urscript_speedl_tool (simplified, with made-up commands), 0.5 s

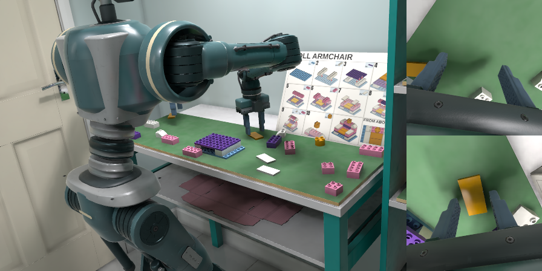R 124 491 1329, 1 100 0, 93 0 37, 44. L -168 459 1593, 0 100 0, -22 0 -98, 77. Base. Camera 531, -4 35 94, 99 12 0

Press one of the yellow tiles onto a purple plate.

right: speedl(in_tool([0.000, 0.000, 0.000, 0.00, 0.00, 0.00]), a=5)
right: rq_move(152)
left: speedl(in_tool([-0.099, -0.161, 0.044, 0.00, -0.01, -0.27]), a=5)
left: rq_move(77)
set_base([0.000, 0.000, 0.000])
